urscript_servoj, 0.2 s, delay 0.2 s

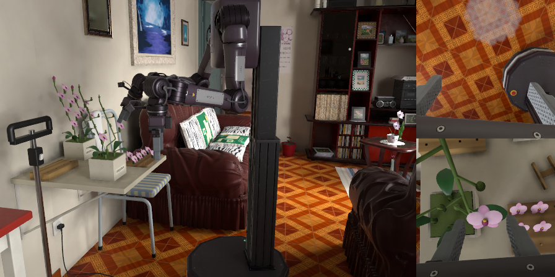R joints 19 19 -39 94 -12 -79 67, 561 -111 262, 48 -13 -87, -27 -96 -1, 52. L joints -5 -3 37 110 3 -104 -40, 342 440 252, 0 0 -100, 0 -100 0, 110. Torso joints 912. Base. Camera 246 1493 542, -6 -97 -23, -100 6 0
servoj([0.3304, 0.3289, -0.6742, 1.6403, -0.2110, -1.3741, 1.1687]) # right
rq_move(135) # right
servoj([-0.0856, -0.0507, 0.6516, 1.9227, 0.0512, -1.8238, -0.7027]) # left
rq_move(0) # left
set_torso([0.912])
set_base([0.000, 0.000, 0.0000])

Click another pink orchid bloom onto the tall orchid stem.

servoj([0.1512, 0.4531, -0.6103, 1.8558, -0.2098, -1.3849, 1.1720]) # right
